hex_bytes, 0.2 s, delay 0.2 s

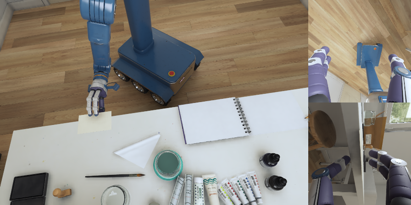R -278 664 312, 0 7 -100, 0 -100 -7, 41, tips 0 -30 145, 12 28 147, -12 28 147. L 481 243 895, 0 100 0, -62 0 -79, 126, tips 0 75 145, 12 -74 147, -12 -74 147. Camera 661, -7 88 47, 100 8 0

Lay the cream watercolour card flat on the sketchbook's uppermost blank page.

800800800800800800CA08008258008007DD8008007DD800800800800800800800000800800800800800800800800800
